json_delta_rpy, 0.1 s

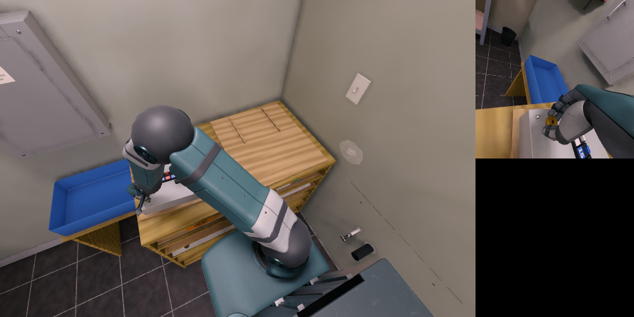R 476 361 120, 1 -1 -100, 76 65 0, 18, tips 15 31 124, 21 63 125, 4 64 125. Base. Head -24 54. Camera 7 143 870, 54 -24 -81, -41 -91 0

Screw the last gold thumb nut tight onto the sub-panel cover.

{"arm": {"position": {"x": -1.8, "y": 5.7, "z": -1.6}, "rotation": {"roll": 0.0, "pitch": -0.1, "yaw": 0.6}, "grip": 0.03}}
